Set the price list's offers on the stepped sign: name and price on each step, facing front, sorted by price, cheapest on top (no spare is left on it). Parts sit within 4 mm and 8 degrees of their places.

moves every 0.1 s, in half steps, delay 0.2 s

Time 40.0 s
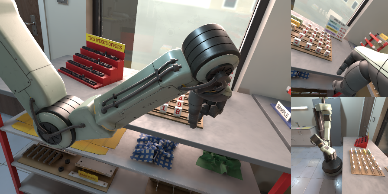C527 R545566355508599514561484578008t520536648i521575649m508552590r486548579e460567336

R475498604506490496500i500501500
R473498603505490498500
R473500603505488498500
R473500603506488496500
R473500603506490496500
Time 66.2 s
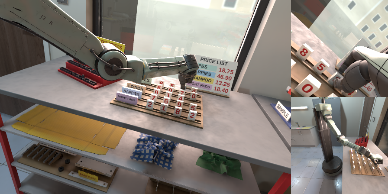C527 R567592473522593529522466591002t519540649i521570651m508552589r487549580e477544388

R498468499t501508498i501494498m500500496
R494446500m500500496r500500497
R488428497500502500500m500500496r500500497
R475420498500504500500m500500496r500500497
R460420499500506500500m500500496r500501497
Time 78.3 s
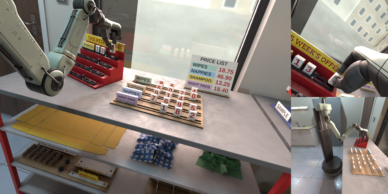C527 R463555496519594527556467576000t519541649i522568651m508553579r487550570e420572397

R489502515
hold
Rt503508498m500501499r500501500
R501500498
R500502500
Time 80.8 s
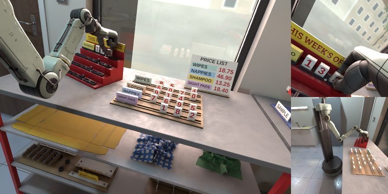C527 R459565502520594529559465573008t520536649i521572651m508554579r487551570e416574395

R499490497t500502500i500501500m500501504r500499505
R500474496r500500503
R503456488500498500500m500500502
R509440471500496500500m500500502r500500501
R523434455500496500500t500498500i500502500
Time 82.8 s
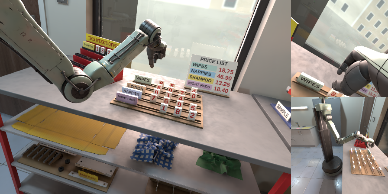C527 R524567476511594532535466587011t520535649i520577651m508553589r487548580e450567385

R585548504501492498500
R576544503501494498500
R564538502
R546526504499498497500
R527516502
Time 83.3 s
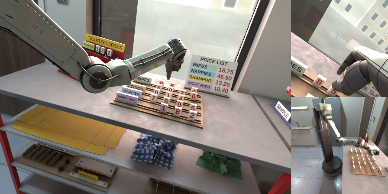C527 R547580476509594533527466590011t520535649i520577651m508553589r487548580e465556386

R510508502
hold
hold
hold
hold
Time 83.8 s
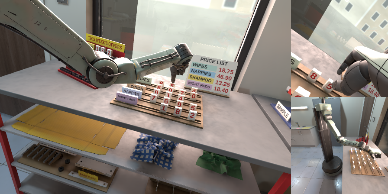C527 R553583477510594533526466590011t520535649i520577651m508553589r487548580e470552387

R501516503
R500532504
R499538502
R500534500500502500500t500503500i501496500
R500524500t500506500i501493500
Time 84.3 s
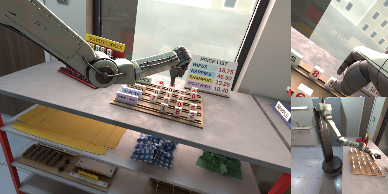C527 R553588477510594533526466590011t520535649i520577651m508553589r487548580e470552387

R498514499t500506500i501493500
Rt500506500i501493500
R500502500t500503500i501493500
Rt500503499i500496499
Rt500507498i501493497m500500497r500501497
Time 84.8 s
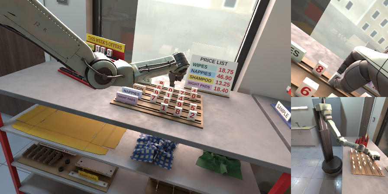C527 R553592477510594533527466590002t520541649i522570651m508553589r487548580e469553387

R500498500t501508497m500500496r500500496
R500482500m500500496
R498462499t500506498m500500496r500500497
R493438495500502500500m500500496r500500497
R484424491500504500500
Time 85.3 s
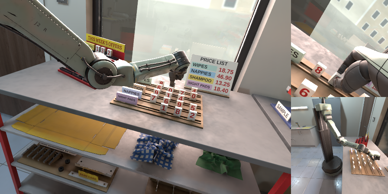C527 R553590477510594532527466590000t520541648i522569650m508553585r487548576e469553387

R468420489500506500500m500500496r500501497
R454424486499508502500
R439432486499508502500
R423440488500510500500t502507498m500501498r500501498
R411450492499510502500
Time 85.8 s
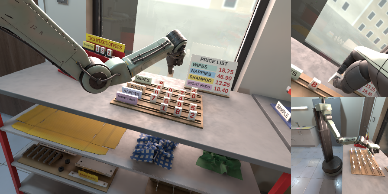C527 R545569474512594532532466588000t519541649i522568650m508553579r487550571e465557386

R401458494499510502500
R393466497499512502500
R390474500499512502500
R389480507499512502500
R389486513499512502500
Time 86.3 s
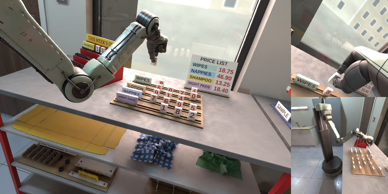C527 R518557472515594531542466584001t520541648i522568650m508554577r487550570e451567385

R390488522499512502500
R391492529499512502500
R395498539499512502500
R403500553500510500500
R414504562498508499500
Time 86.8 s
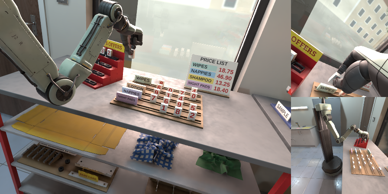C527 R488554478518594529552466578001t520541648i522568650m508554577r487550570e434573387

R429506564497506501500
R447508556499504502500
R464506541
R479504526
hold
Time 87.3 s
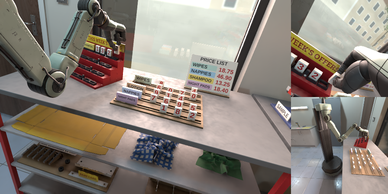C527 R469555494520594527557467575001t520541648i522568650m508554577r487550570e423572396

hold
hold
hold
R500516500502500496500
R499532502
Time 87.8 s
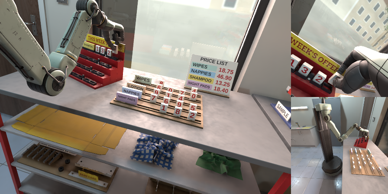C527 R467556496520594527557467575001t520541648i522568650m508554577r487550570e421572397

R499534502
R500526500501500498500
R500522500
R501518503
R502510501
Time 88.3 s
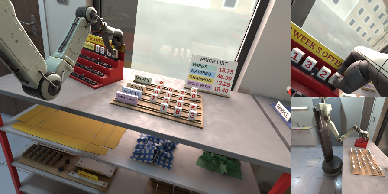C527 R467563496522594527557465575001t520541648i522568650m508554577r487550570e420574393

hold
R500500500
hold
Rt501505499i501496499
Rt500502500i500499500
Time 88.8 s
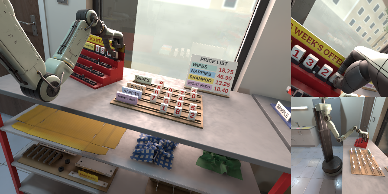C527 R467565496522594528557465575001t520541648i522568650m508554577r487550570e419575392

Rt500499500i500501500
hold
Rt500499500i500501500
Rt500499500
Rt500497500i499503500
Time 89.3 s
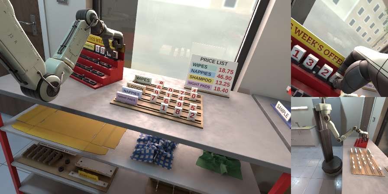C527 R467565496522594528557465575003t520540649i522570651m508554577r487550570e419575392

Rt500496500i499504500
Rt500498500i499505500m500500502r500499503
Rr500499506
Rt500501500m500497506r500499507
Rm500499505r500499506
R500498500m500500503
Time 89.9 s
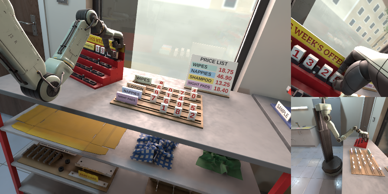C527 R467565496522594528557465575009t520536649i521575651m508554579r487549573e419575392

R499484497m500500503
R499466493i500500499m500500503
R506450481500498500500
R514440465500494500500t500499500i500501500m500500503r500500501
R525448443500492500500t500498500i500503500
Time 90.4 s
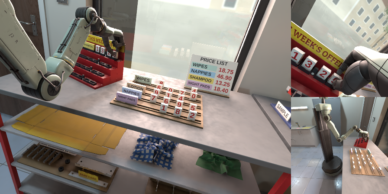C527 R467561496522594528556465575008t520537649i521575650m508552586r487548579e420574393

R532462427497490501500m499500503
R536482411497488501500i499501500
R539504406499486502500t500499500
R539524404499486502500
R539538406499486502500
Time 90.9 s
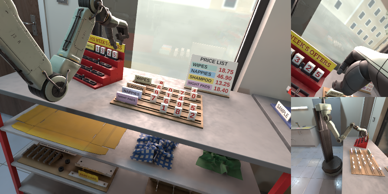C527 R474549479520594529550465579011t519535649i521578650m508552590r487548580e426574390

R534548410499486502500
R533554414497486501500
R532560416497486501500
R531562418499486502500
R530564421500486500500
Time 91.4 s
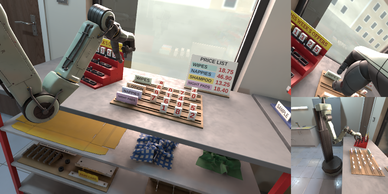C527 R483560454515594531539465585011t519535649i520578650m508552590r487548580e426581369

R528564425500488500500
R525560433497490501500
R521550444497494501500
R515538459
R509526471498498499500
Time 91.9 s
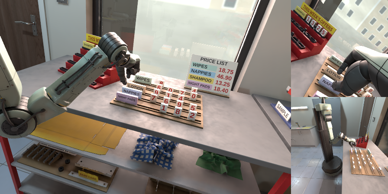C527 R490577432510594533528465589011t519535649i520578650m508552590r487548580e418584356

R505512487
R503504497
hold
hold
R498518499500502500500
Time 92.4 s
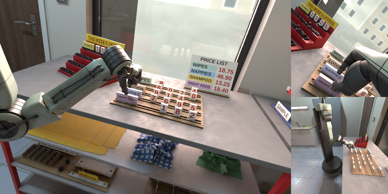C527 R493583426510594533526466590011t519535649i520578650m508552590r487548580e415584354

R498534499
R500538500500502500500
R500534500t500502500i500498500
R500524500t500506500i501495500
R500514500
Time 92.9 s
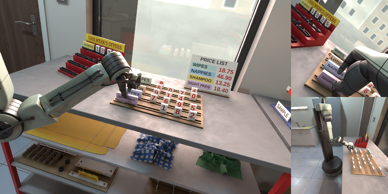C527 R493589426510594533527466590011t519535649i520578650m508552590r487548580e412585353

Rt500505500i500495500
R500502500t500505500i500495500
Rt500505500i500495500
Rt500501499i500498499
R500498500t500505498i501495498m500500498r500500499
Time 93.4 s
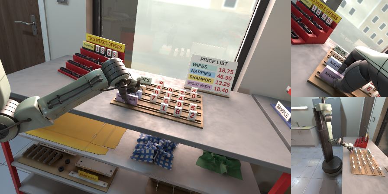C527 R493592426510594533527466590002t519541649i521572650m507552590r487548580e410585352

R499484502t501507498i501494498m501499496r500500496
R496464505
R488446513500502500500m500500496r500500496
R477434525499504502500m500500496r500500497
R461430542499504502500m500500496r500500497
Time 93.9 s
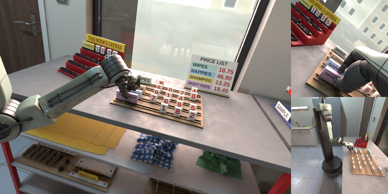C527 R492589426510594533528466590000t520542649i522570650m508552587r487548576e411585352

R447434556497506501500m500500496r500501497
R438444567497508501500
R434454572499508502500m500501497r500501498
R433464570500508500500
R435472569500508500500m500501498r500501498
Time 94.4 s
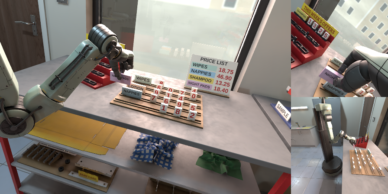C527 R481571439511595530533468589000t520542649i522570650m508552581r487549571e416584357

R434478570499508502500
R434482570499508502500
R434484572497508501500
R433486574497508501500
R430488577499510502500
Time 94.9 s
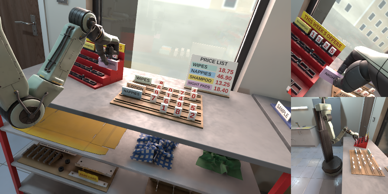C527 R465564456513595528540469586000t520542649i522570650m508553578r487551569e416583367

R429490579499510502500
R429492579497508501500
R430494582497508501500
R429498583499510502500
R432500582499508502500
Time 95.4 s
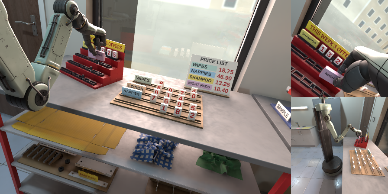C527 R444561480514596523549473583000t520542649i522570650m508553578r487551569e412579384

R432504582500508500500
R434508583500508500500
R439510576499506502500
R449510568499504502500
R460510555
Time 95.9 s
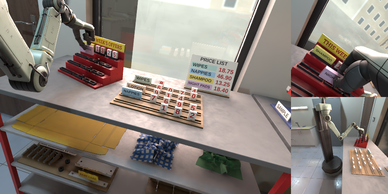C527 R425562503515597520557475578000t520542649i522570650m508553578r487551569e404571401

R473508539502500501500
R485504522
hold
hold
hold
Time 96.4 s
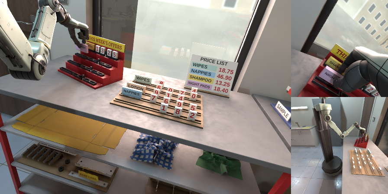C527 R415564516515597519558476577000t520542649i522570650m508553578r487551569e399566410

hold
hold
hold
hold
R502518501497502501500
R504534502496502505500
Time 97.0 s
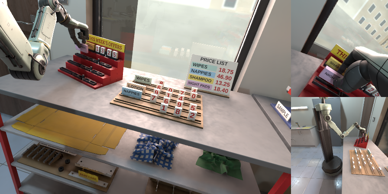C527 R415564517515597520558475577000t520542649i522570650m508553578r487551569e399566409

R504532502
R502524501
R498520499
R499518497
R501512498
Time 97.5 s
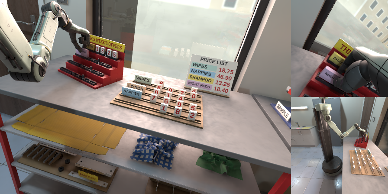C527 R416572517513598518560478577000t520542649i522570650m508553578r487551569e400567408

R503506499498500499500
hold
hold
hold
hold
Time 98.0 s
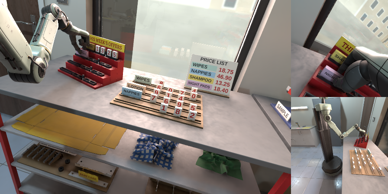C527 R416574517513598517560478577000t520543649i522570650m508553578r487551569e400567407

hold
R497498501
hold
R500500500
hold
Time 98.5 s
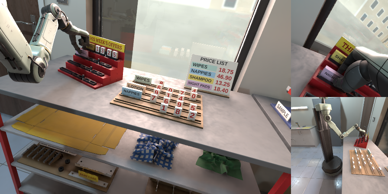C527 R415573517513598517559478577000t520543649i521570650m508553578r487551569e400567407

hold
Rt500503499i500497499
Rt499500500i500499500
Rt500499500i500501500
hold
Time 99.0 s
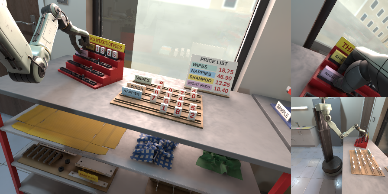C527 R416574517513598517559478577000t520542649i521570650m508553578r487551569e400567407

Rt500499500i500501500
Rt500499500i500502500
Rt500495500i499505500m500500501r500500501
Rm500501504r500499505
Rm500501505r500499507
Rm500501505r500499507
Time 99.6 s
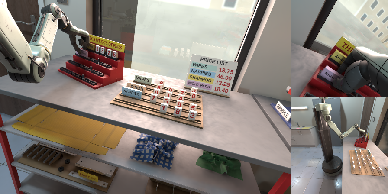C527 R416574517513598517559478577005t520539649i521573650m508553578r487551569e400567407

Rm500498506r500499505
Rr500499503
R501490498m500499504
R501474498r500500501
R507454492
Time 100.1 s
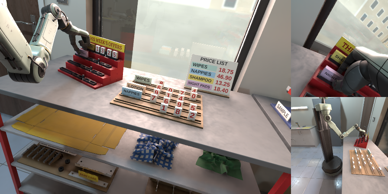C527 R416574517513598517559478577009t520536649i521577650m508552587r487548579e400567407

R520436478500498500500
R539430464502496501500t500498500i500501500
R555438449503494499500
R573454439501494498500
R585470435500494500500
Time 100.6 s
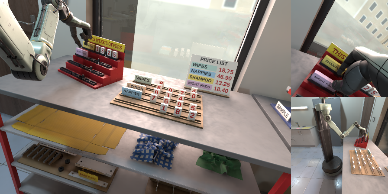C527 R420560513513597519558477578010t520536649i521577650m508552589r487548579e402566409

R591486436500494500500
R594498439501492498500
R596508444503492499500
R597514447503492499500
R597518447501492498500
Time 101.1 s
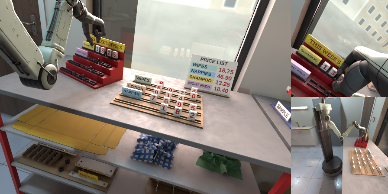C527 R442553495512597521552475582012t520534649i521577650m508553589r487548580e414571401

R597522449501492498500
R596524451503492499500
R598526451503492497500
R597528453503492497500
R597530453503492499500
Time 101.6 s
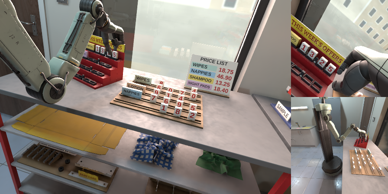C527 R469558481512596524545473585012t520534649i521577650m508553589r487548580e426575388

R597532453503492499500
R596532455503492499500
R596532455503492497500
R596532455503492497500
R596532455503494499500
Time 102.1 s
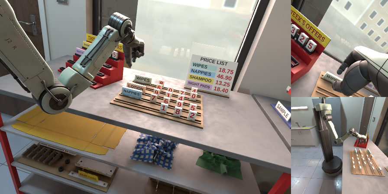C527 R496566468511595528537470588012t520534649i521577650m508553589r487548580e435576378

R596532455503494499500
R596534455501494498500
R595532457501494498500
R588530458503494499500
R580528463
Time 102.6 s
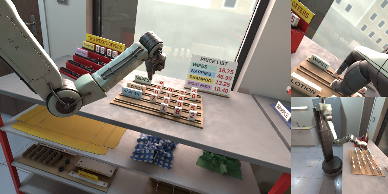C527 R522576455510595531530467590012t520534649i521577650m508553589r487548580e447573373

R564522470501498498500
R545516480
R527510487
hold
hold
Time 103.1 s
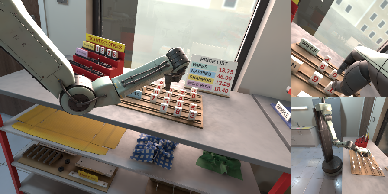C527 R542583446509594533527466590012t520534649i521577650m508553589r487548580e458567370

hold
hold
R500518500
R497534501
R497538501
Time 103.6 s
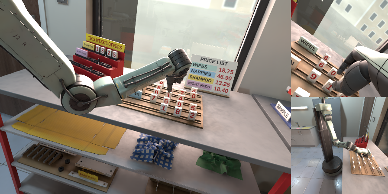C527 R543583445509594533527466590012t520534649i521577650m508553589r487548580e459567370

R500532500t500503500i500498500
R500524500t500506500i501494500
R500514500t500506500
R500506500t500506500i501494500
Rt500505500i501494500
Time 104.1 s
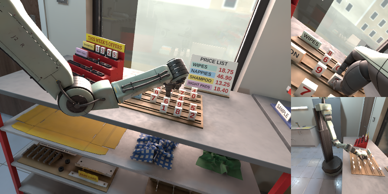C527 R543592445509594533527466590008t520537649i521575650m508553589r487548580e456569369

Rt500501500i500496500
Rt500504498i500496498r500500499
Rt501507497i501493497m500500496r500500496
Ri501494498
R500490500t501508498m500500496r500500496
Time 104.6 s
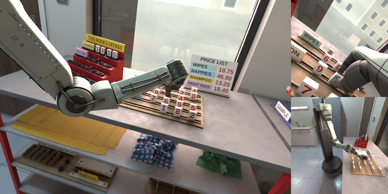C527 R543592445509594533527466590001t520541649i521570651m508553589r487549579e456569369

R499472502i501494498m500500496r500500497
R498450504500502500500m500500496r500500497
R495428507t500507498m500500496r500501497
R483414515500504500500
R466410525498506499500m500501497r500501498
